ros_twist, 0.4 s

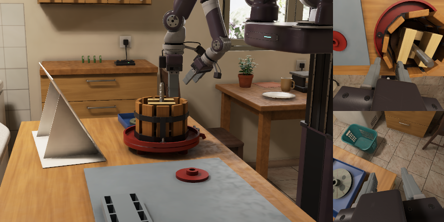R 247 -458 163, 40 -56 -73, -82 -58 0, 54. L 449 30 205, 1 0 -100, -17 -99 0, 35. Base. Camera 782 1371 465, -22 -95 -23, -97 23 1

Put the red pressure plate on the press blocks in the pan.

right_twist: {linear: {x: 0.001, y: 0.001, z: 0.000}, angular: {x: 0.00, y: 0.00, z: 0.00}}
right_gripper: {position: 0.054}
left_twist: {linear: {x: 0.002, y: 0.216, z: -0.069}, angular: {x: -0.01, y: 0.00, z: 0.02}}
left_gripper: {position: 0.052}
cmd_vel: {linear: {x: 0.000, y: 0.000}, angular: {z: 0.000}}
